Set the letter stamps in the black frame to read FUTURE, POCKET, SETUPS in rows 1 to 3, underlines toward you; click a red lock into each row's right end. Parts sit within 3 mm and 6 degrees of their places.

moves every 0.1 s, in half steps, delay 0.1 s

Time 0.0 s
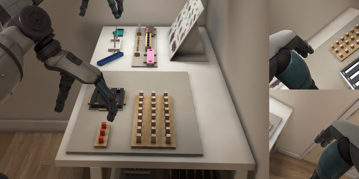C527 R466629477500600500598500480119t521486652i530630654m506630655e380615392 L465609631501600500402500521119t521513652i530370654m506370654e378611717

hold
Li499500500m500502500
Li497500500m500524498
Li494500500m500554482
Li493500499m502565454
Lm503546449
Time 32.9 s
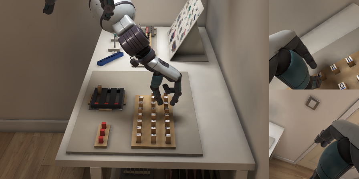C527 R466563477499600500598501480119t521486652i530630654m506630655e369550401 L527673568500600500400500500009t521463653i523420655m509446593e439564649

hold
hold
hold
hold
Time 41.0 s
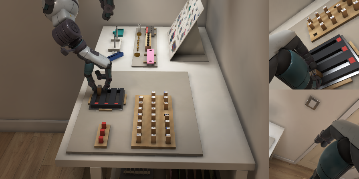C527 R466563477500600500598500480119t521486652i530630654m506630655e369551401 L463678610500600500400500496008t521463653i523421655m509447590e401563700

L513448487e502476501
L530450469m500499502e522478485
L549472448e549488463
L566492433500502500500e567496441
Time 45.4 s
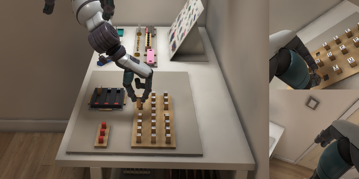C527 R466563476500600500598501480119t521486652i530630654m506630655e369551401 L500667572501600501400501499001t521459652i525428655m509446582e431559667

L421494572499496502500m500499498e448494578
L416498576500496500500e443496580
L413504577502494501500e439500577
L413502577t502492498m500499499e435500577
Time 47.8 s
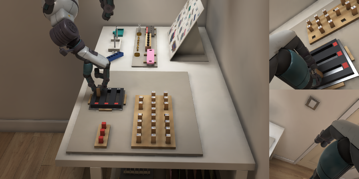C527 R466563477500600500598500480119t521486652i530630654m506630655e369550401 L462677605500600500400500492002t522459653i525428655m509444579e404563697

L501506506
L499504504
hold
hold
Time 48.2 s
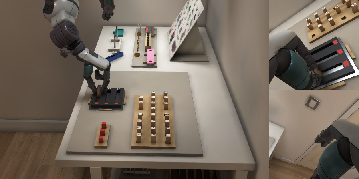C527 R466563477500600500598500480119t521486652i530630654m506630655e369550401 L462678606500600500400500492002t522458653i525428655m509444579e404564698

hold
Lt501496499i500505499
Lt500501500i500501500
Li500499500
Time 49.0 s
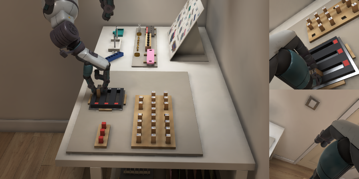C527 R466563477500600500598500480119t521486652i530630654m506630655e369550401 L462678607500600500400500492005t522460653i525425655m509444579e404564698

Li500497499
Li499497500m500501502
Li499497500m500501507
Lm500502509
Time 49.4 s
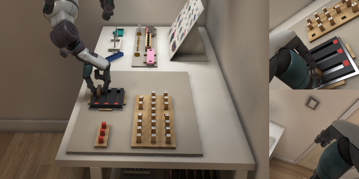C527 R466563477500600500598500480119t521486652i530630654m506630655e369550401 L462678607500600500400500492008t522463653i524422655m509445580e404564698

L503500499m500500507
Lm500499505
Lt499501501m500499504
L500486500
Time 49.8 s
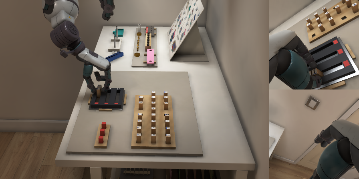C527 R466563477500600500598500480119t521486652i530630654m506630655e369550401 L462678606500600500400500492009t522463653i524421654m509445589e404564698

L500466500m500500502e494482508
L507450490m500500502e501476503
L513450470e516482487
L529460442e543490461
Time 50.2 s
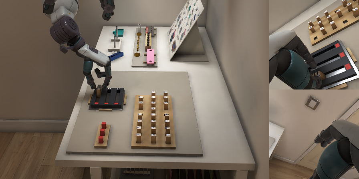C527 R466563477499600500598501480119t521486652i530630654m506630655e369550401 L463671605500600500400500492010t521464654i524421654m509445592e404560698

L539482416e570498434
L548500398502502501500e585506415
L551504390e586506406
L554502389500504500500e578508403
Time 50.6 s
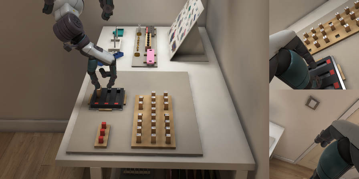C527 R466563477499600500598501480119t521486652i530630654m506630655e369550401 L471668588500600501400500493010t521464654i524421654m509445593e420561682

L551500390e569510402
L548500390498504499500e562510402
L549500389499504497500e556508400
L551504390501506498500e552510400
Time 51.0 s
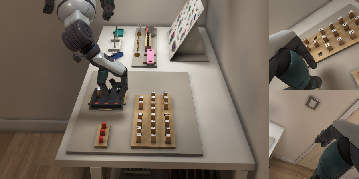C527 R466563477500600500598500480119t521486652i530630654m506630655e369550401 L482668566499600500400499495010t521464654i524421654m509445593e433562662

L554502389e544512400
L553502391498504499500e540512399
L550502392498504499500e534512398
L546502398498504499500e528512403
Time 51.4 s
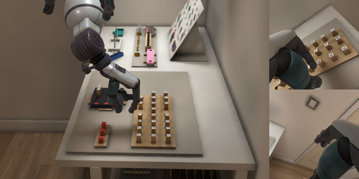C527 R466563477500600500598500480119t521486652i530630654m506630655e369550401 L493669544499600501400499498010t521464654i524421654m509445593e442564641

L541502409e520514412
L532512433e513516429
L521526457
L513526477
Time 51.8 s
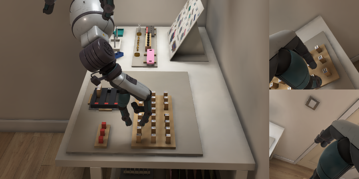C527 R466563476500600500598500480119t521486652i530630654m506630655e369550401 L500671527499600500400499499010t521464654i524421654m509445593e445567626

hold
hold
hold
hold
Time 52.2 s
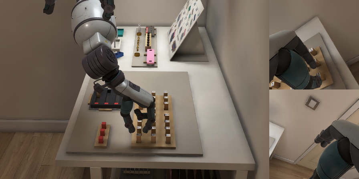C527 R466563477500600500598500480119t521486652i530630654m506630655e369550401 L501673525500600500400500499010t521464654i524421654m509445593e445569625

hold
hold
L500516500501502498500
L500528500
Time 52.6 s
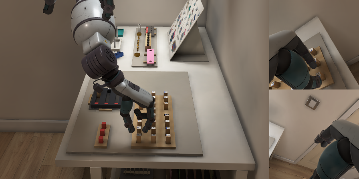C527 R466563477500600500598500480119t521486652i530630654m506630655e369550401 L501673525500600500400500500010t521464654i524421654m509445593e445569625

L499534502
L502524501
L500514500
hold
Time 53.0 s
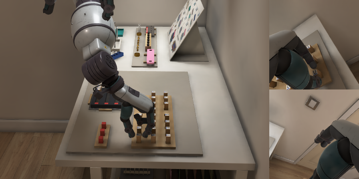C527 R466563477500600500598500480119t521486652i530630654m506630655e369550401 L501679525500600501400500500010t521464654i524421654m509445593e444573624

hold
L500500500t500497500
Lt500493500i500503501
hold
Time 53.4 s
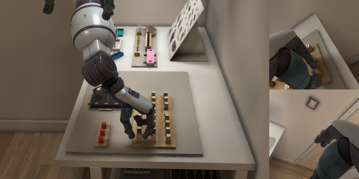C527 R466563477500600500598500480119t521486652i530630654m506630655e369550401 L501679525501600501400501500010t521463654i524421654m509445593e444573624

Lt500494499i500504500
Lt500494500i500506500
Lt500499499i500502499
Lt501496498i501505498m500500499
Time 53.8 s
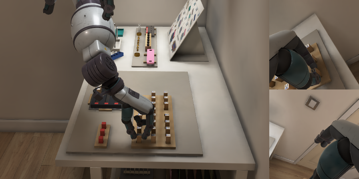C527 R466563477500600500598500480119t521486652i530630654m506630655e369550401 L501680525501600501400501500001t521456654i523424656m509445593e444573624

Lt501492497i501508497m500501496
L500498500t501490497i501509497
L500486500m500500496e503486502
L500470500m500500496e504476505
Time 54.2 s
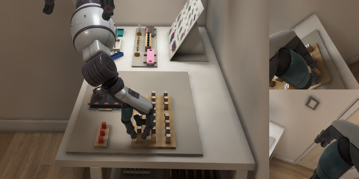C527 R466563477500600500598500480119t521486652i530630654m506630655e369550401 L501679525500600501400500500000t521456653i524425654m509446589e444572624

L499450504m500500496e503466514
L495440511m500500496e501462524
L484446535e496464546
L468468560m500500496e489474567
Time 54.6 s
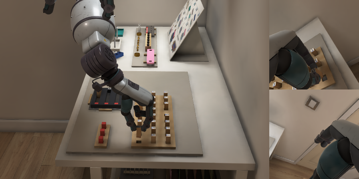C527 R466563477500600500598500480119t521486652i530630654m506630655e369550401 L501669527501600500400501500000t521456653i524425654m509446584e445565629

L458486585e482482586
L453496596499498502500m500500497e474488593
L450502601501496503500m500499498e470490596
L450500601e466492595
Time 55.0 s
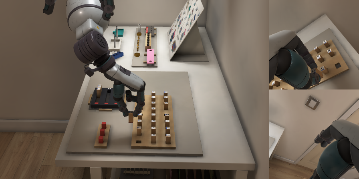C527 R466563477500600500598500480119t521486652i530630654m506630655e369550401 L492666544501600500400501499000t521456653i524425654m509446580e440563647

L451500600502496501500e463492593
L451500600500496500500e457492591
L449502598499496502500e452492591
L450502601501496503500e446494589
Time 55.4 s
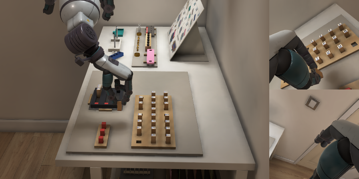C527 R466563477500600500598500480119t521486652i530630654m506630655e369550401 L482666563501600500400501497000t521456653i524425654m509445580e431561666

L450504601501496503500e442494588
L451500600502496501500e436494587
L449502598502496501500e432494585
L451504597e429494582
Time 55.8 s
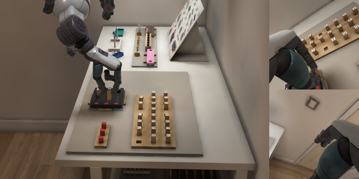C527 R466563477500600500598500480119t521486652i530630654m506630655e369550401 L473666581501600500400501495000t521456653i524425654m509445580e422560680

L455514586e434498571
L464524570e445504555
L477532542
L487536520
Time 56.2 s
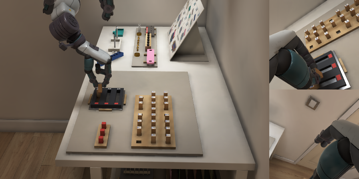C527 R466563477500600500598500480119t521486652i530630654m506630655e369550401 L463669600500600501400500493000t521456653i524425654m509445580e407561696

L497524505
L500510500
hold
hold
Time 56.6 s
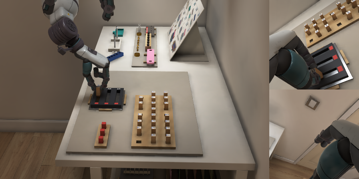C527 R466563477500600500598500480119t521486652i530630654m506630655e369550401 L462673601500600501400500494000t521456653i524425654m509445580e407562695

hold
L497502501498500499500
L497502501499500497500
L497502501
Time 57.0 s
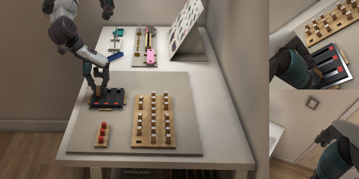C527 R466563477500600500598500480119t521486652i530630654m506630655e369550401 L461673601500600500400500494000t521456653i524425654m509445580e406562696

L500502500
L500504500
L500506500
L500508500
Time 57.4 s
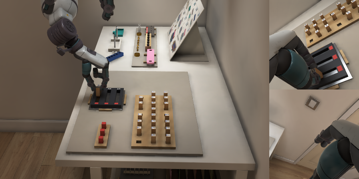C527 R466563477500600500598500480119t521486652i530630654m506630655e369550401 L461674601501600501400501494000t521456653i524425654m509445580e407563695

L500510500
L501514503
L499514504
L499512504
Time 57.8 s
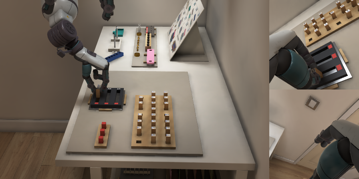C527 R466563477500600500598500480119t521486652i530630654m506630655e369550401 L461676601501600501400501494000t521456653i524425654m509445580e407564695

L499510504
L499508504
hold
hold
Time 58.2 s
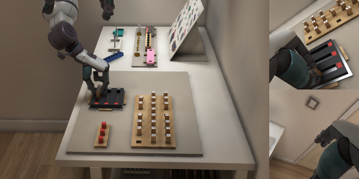C527 R466563477500600500598500480119t521486652i530630654m506630655e369550401 L461678602501600501400501494000t521456653i524425654m509445580e406565695

hold
Lt501495499i500504499
Lt500501500i500501500
Li500499500
hold
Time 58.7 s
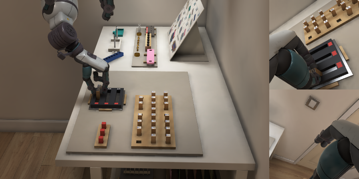C527 R466563477500600500598500480119t521486652i530630654m506630655e369550401 L461678602501600501400501494003t521457653i524424655m509445580e406565695

Lt500501500i500499500
Li500499500
Lt500503500i499497500
hold
Lt501504500i500498500m500500502
Lm500503505
